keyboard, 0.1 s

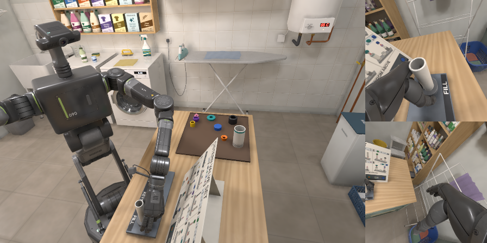R -464 335 314, 0 100 0, 59 0 -81, 96, tips 15 -12 123, 21 106 124, 4 106 125, -13 107 122, -28 104 102. L -196 764 440, -38 92 -6, -15 0 99, 61, tips 16 -8 125, 24 -84 125, 6 -83 125, -10 -41 60, -21 -40 55. Base. Camera 1654, -3 57 82, 100 6 0

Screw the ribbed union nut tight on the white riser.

L> r1 w1 q4 x1 little 0 0 1
